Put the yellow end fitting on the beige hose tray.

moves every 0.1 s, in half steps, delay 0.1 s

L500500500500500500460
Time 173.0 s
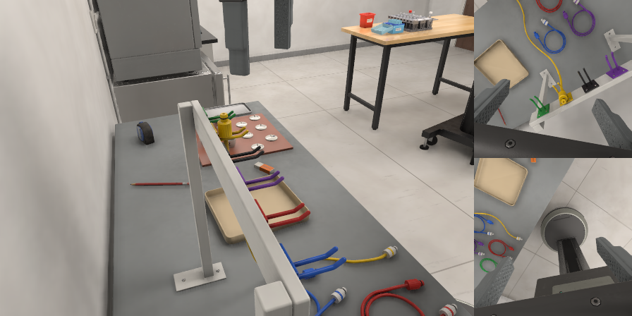C530 R572513447500600500548500587110e639450473 L506529356500600500451500413110e565462332

L500504500498520502460
L500510502498550504460
L500516502496570508460
L498518502494576510460
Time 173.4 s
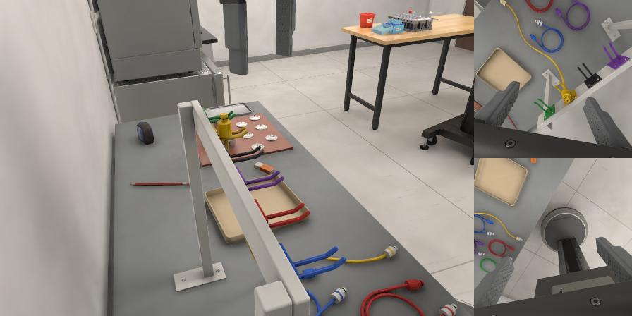C530 R571513447500600500548500587110e639450473 L506530356498600499433498426079e566461331

L498518502490578512469
L498516502488578514500e511504478
L496516502484576515500e507508472
L494516500483572517500e505508474
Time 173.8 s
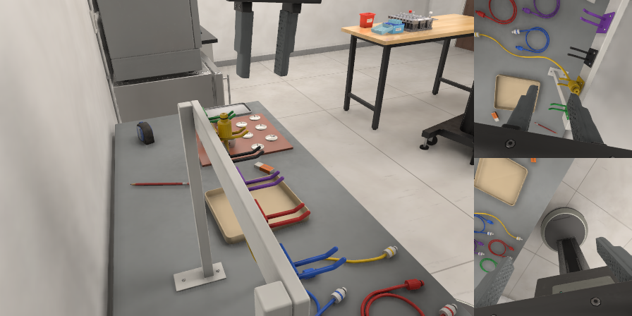C530 R572513447500600500548500587110e638450473 L506534357488599496405487472041e569461327

L494516500479572519500e503514470
L494516502475572521500e505514472
L494514500471570521500
L494512500467568523500
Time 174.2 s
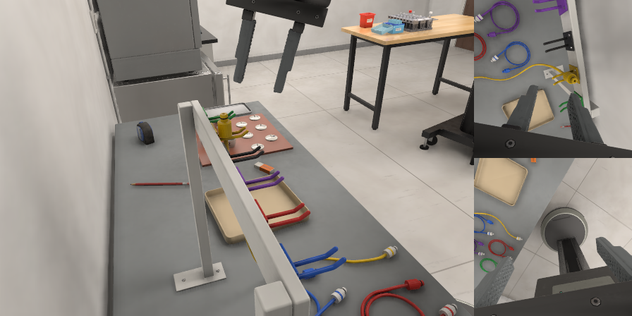C530 R571513446500600500548500587110e639451473 L504537357471595490407474525041e570464321

L494512502463566523500e499508484
L494512502461564523500e493512482
L492512500457560523500e496504496
L492510498451556524500
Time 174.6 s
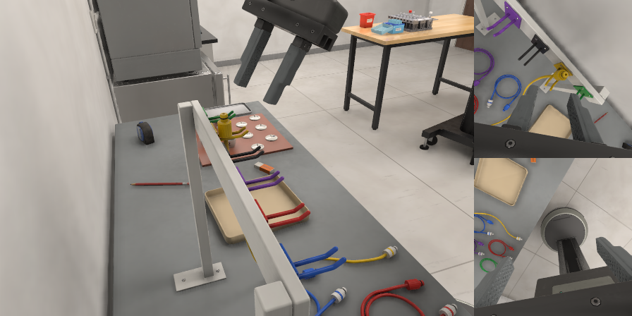C530 R571513447500600500548500587110e638450473 L502540357447583484439476575041e570465319

L494508500449552524500
L496508504449550524500
L498506504461538519500
L498502502480518511500
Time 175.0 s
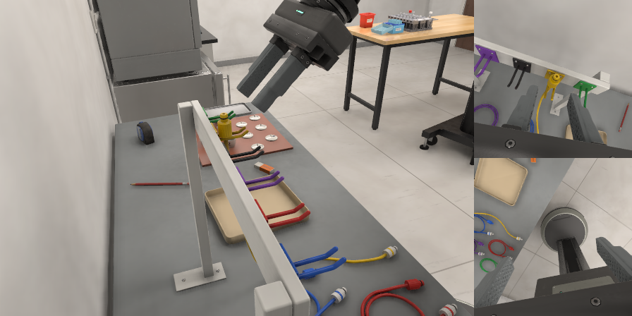C530 R572513447500600500548500587110e638450473 L501542357429567479470498596041e569463324

hold
hold
hold
L490512494500500500496
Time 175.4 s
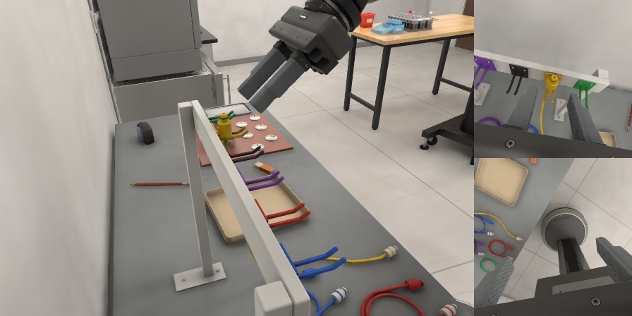C530 R571513446500600500548500588110e639450473 L501542357427565479472500596041e569462325

L476524491500500500492
L468532489
L468530489502500498492
L472526491
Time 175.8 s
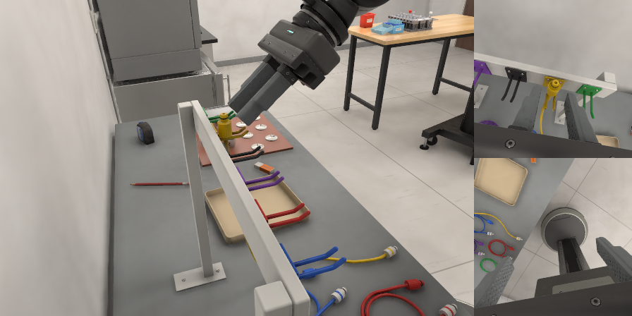C530 R572513447500600500548500587110e639450473 L496547355428566479472500596030e565466324

L478520493
L490510496
L498502500
hold
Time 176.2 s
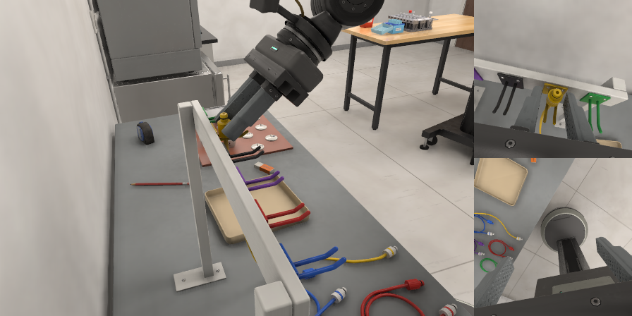C530 R571513447500600500548500588110e639450473 L492550354428566479472500596030e561470322

L500500502500500502470
L500500500
hold
hold
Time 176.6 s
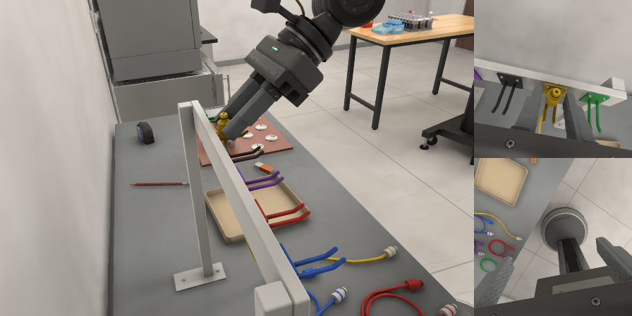C530 R571513447500600500548500587110e639450473 L492550354427566479472500596018e561470322

hold
hold
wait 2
L502488500
L504478502
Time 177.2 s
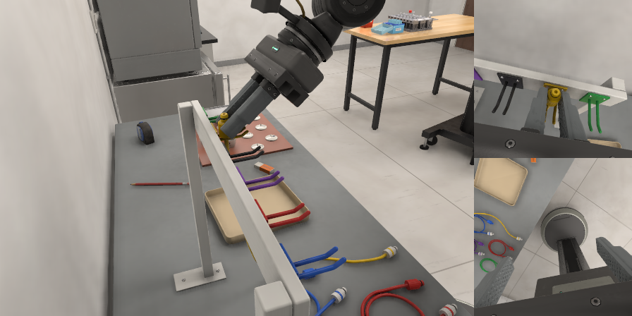C530 R571513447500600500548500587110e639450473 L492550354428566479472500596016e561470322

L518476505
L534484511
L550492514
L557496518
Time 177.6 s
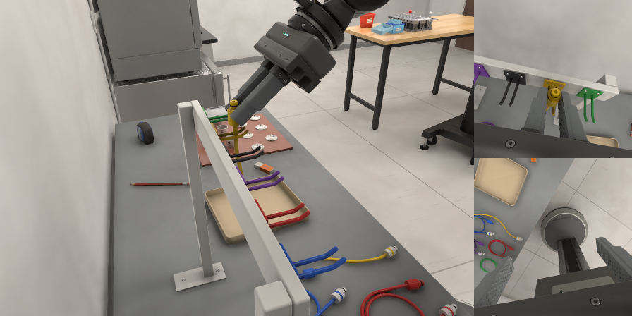C530 R571513446500600500548500588110e638450473 L497546355427565480472499596016e564467323

L548498514
L534498511
L518500505
hold
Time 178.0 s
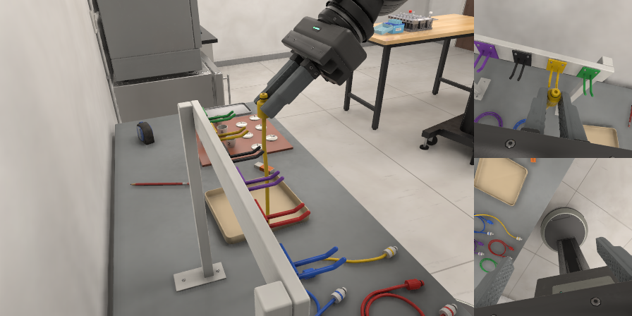C530 R572513447500600500548500587110e638450473 L506546358427565479472499596016e568461328

hold
hold
L500500500
hold
L502506512498506496500
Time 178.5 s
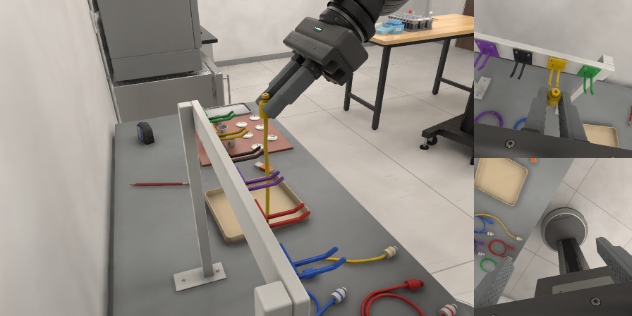C530 R571513447500600500548500588110e638450473 L506546358427566479472499596016e568461328

L503516532494518492500
L504528560490534486500e464522501
L507540584485548482500e448538496
L509548596485558478500
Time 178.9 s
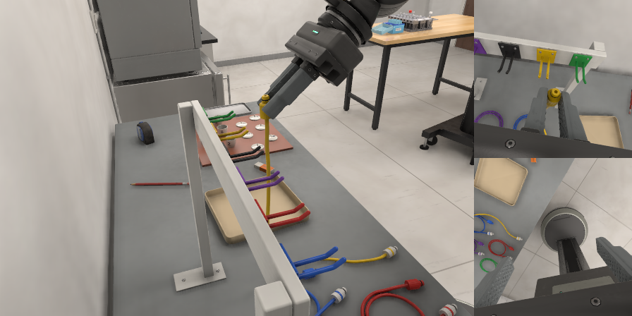C530 R572513446500600500548500588110e638450473 L507549364429569485484505599016e565463329

L509552596485562476500e446548496
L509554592485562476500e438556494
L511560588485562476500e438558502
L507568586485564476500
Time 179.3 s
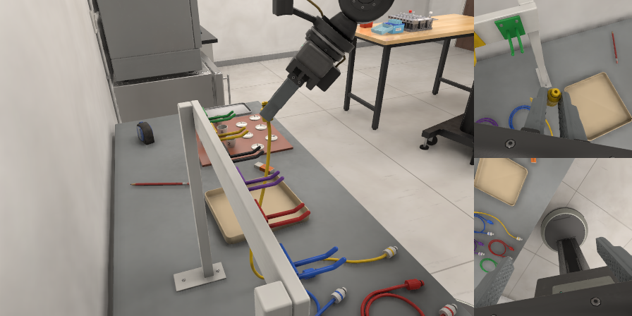C530 R572513447500600500548500588110e638450473 L509561386441580507532516593016e550475330

L503574582485564476500
L501582578485564476500
L500588572485562476500
L498594568485564474500
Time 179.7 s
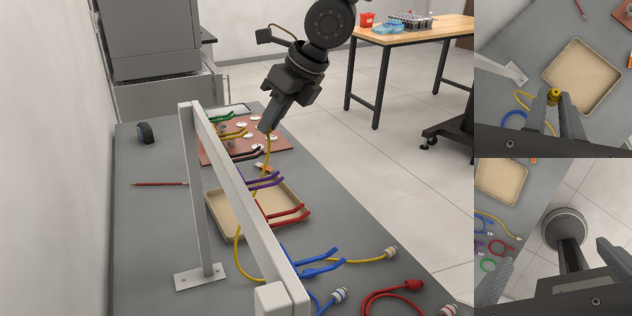C530 R571513447500600500548500587110e639450473 L509574400458589518567517572016e542482334

L496594562485562476500
L494590558485560476500
L494586554485558478500e459556579
L495572544487550482500e464560567
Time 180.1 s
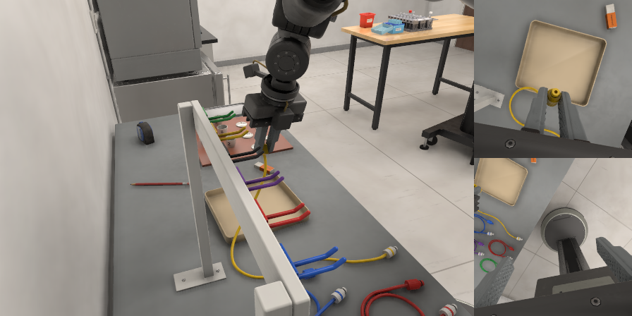C530 R571513446500600500548500587110e639450473 L508596414486597520595508529016e529496352

L497552530492536486500e471560541
L501530516496522492500e481546521
L500512506e492520506
L500502500500502500500e498506502
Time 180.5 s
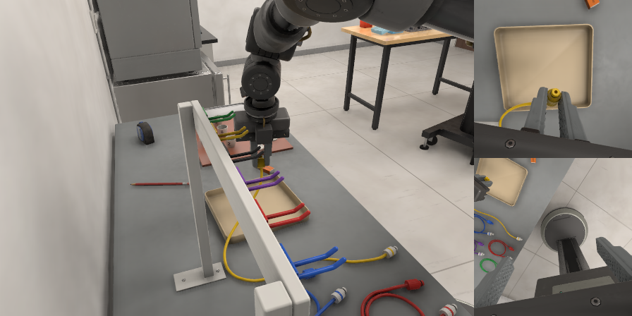C530 R571513447500600500548500587110e639450473 L508605420498599516600500507016e525504357

Le500502500
hold
hold
R500508500e500506502 L500508500e500508502
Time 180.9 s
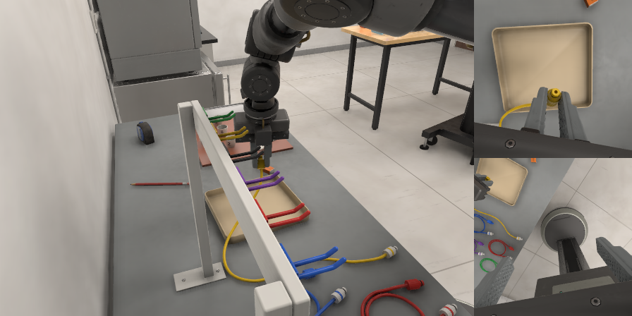C530 R572513447500600500548500588110e639451473 L508605420499599516600500506016e525505357

R500520500e500520502 L502520500e500520502
R502536500e500536500 L502536500e500536502
R500548500e498544502 L500548500e500546502
R500554500e496546506 L498554500e498552502
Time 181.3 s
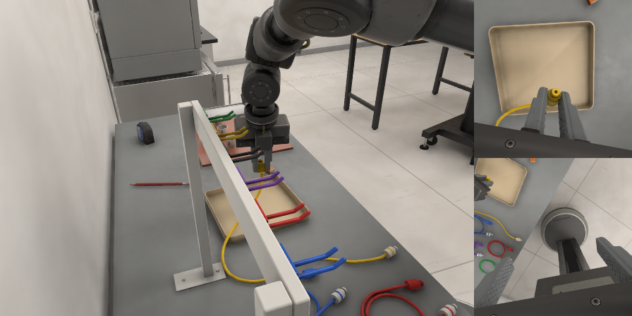C530 R572519447500600500548500588110e638457473 L508611420499599516600500506016e525512358

R500552500e496544506 L500552500e498550502
R500546502e498544504 L500548500e498546502
R502542502e500542500 L502542500e500542500
R502540500e502542500 L502540500e500542500
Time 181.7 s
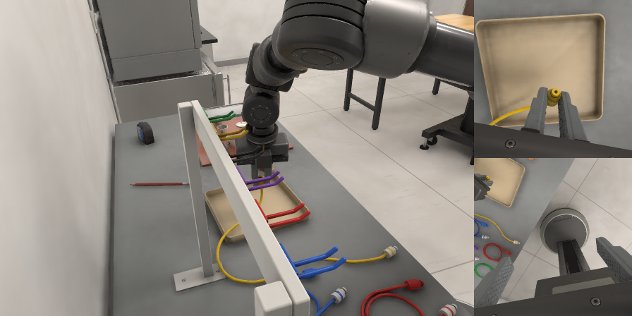C530 R571528447500600500548500588110e638464474 L508620420499599516600500506016e525519358

R502542500e500542500 L502540500e500542500
R500540500e500542498 L500540500e500542500
R500540500e502542498 L500540500e500542500
R500540500e502542498 L500540500e500542500
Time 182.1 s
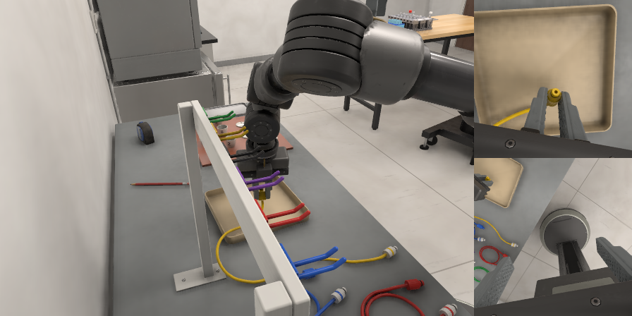C530 R572538447500600500548500587110e638474474 L508630420499599516600500506016e525530358

R500536500e502542496 L500534500e502538500
R500522500e504534492 L500522500e502528500
Le502514500
hold
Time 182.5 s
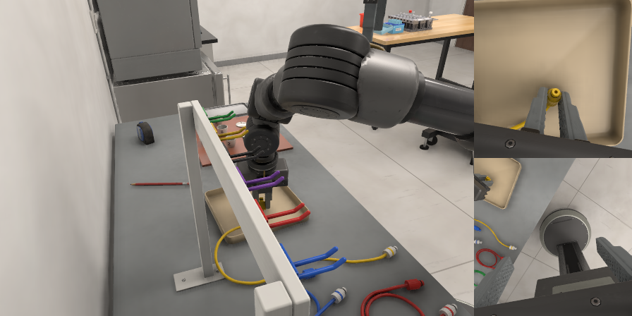C530 R571544447500600500548500588110e639481473 L508636420499599516600500506016e525536357

hold
hold
hold
L500502500
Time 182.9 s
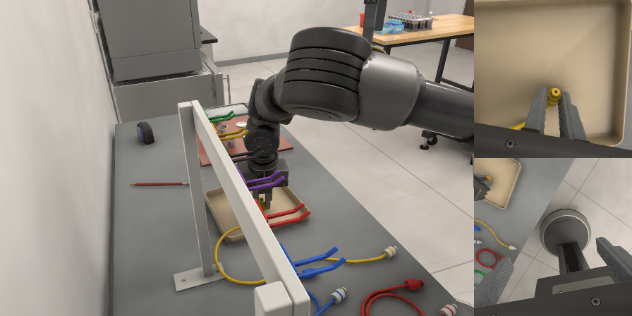C530 R572543447500600500548500587110e639481473 L508636420499599516600500506016e525536357

L500502500500500500516
hold
hold
hold
L500496500500500500518
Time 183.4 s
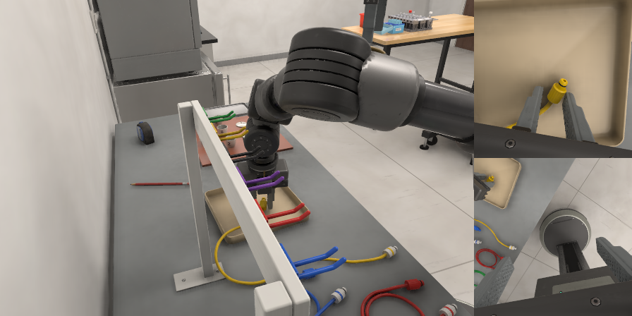C530 R572544447500600500548500588110e639481473 L508636420499599516600500506033e525536357

L502478498
L502454494
L502424492
L502404488
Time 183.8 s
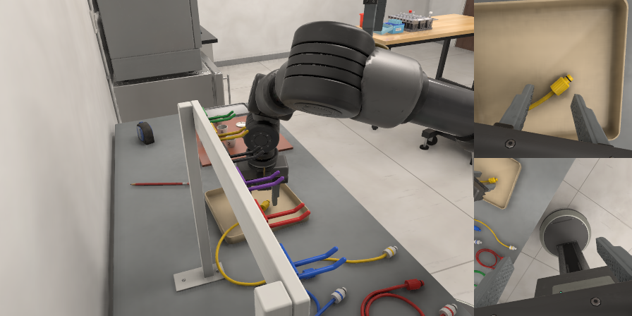C530 R571544447500600500548500587110e639481473 L508632419499599516600500506051e526533356

L502396488e529444475
L502404488e527452477
L500424490
L500450494
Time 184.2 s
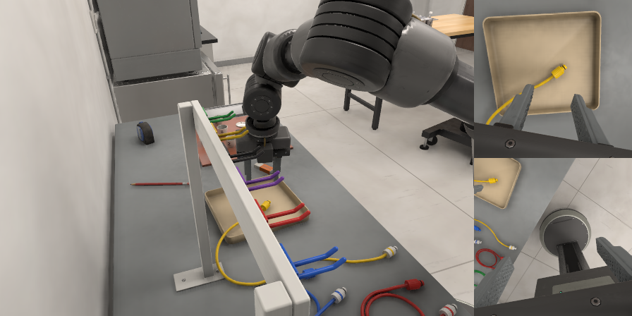C530 R572544447500600500548500587110e639481473 L508610417499599516600500506051e533520350

L500474498
hold
hold
hold
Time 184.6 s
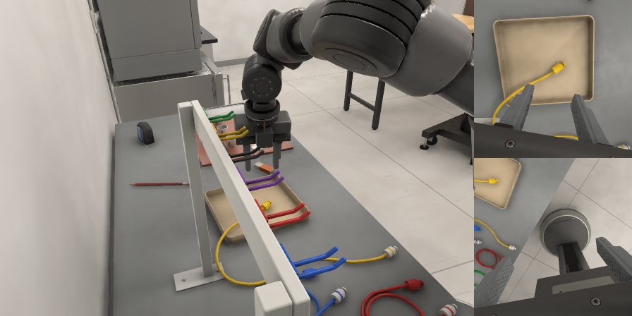C530 R572544447500600500548500587110e638481473 L508605416499599516600500506051e534518350

hold
hold
hold
hold
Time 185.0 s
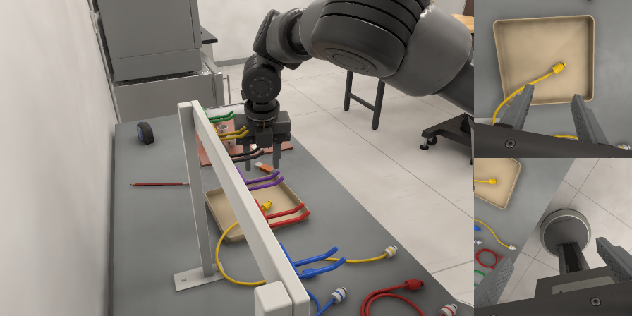C530 R571544447500600500548500587110e638481473 L508605416499599516600500506051e534518350

hold
hold
hold
hold
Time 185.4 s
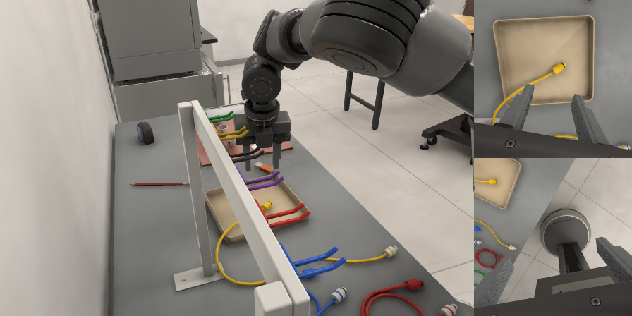C530 R571544447500600500548500587110e638481473 L508605416499599516600500506051e534518350

hold
hold
hold
hold
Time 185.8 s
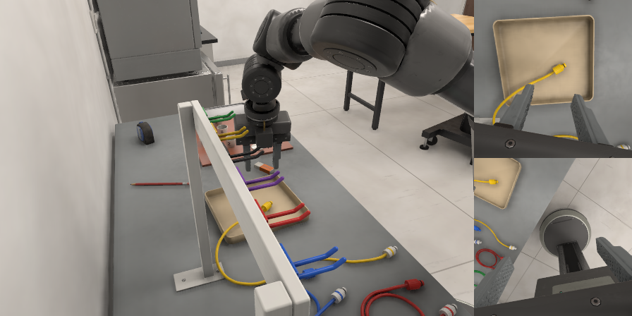C530 R572544447500600500548500587110e638481473 L508605416499599516600500506051e534518350

hold
hold
hold
hold
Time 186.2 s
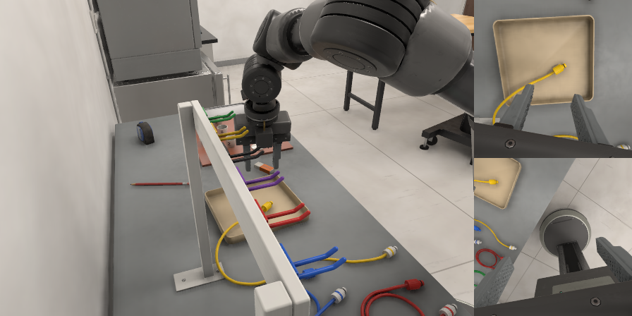C530 R571544447500600500548500587110e638481473 L508605416499599516600500506051e534518350

done
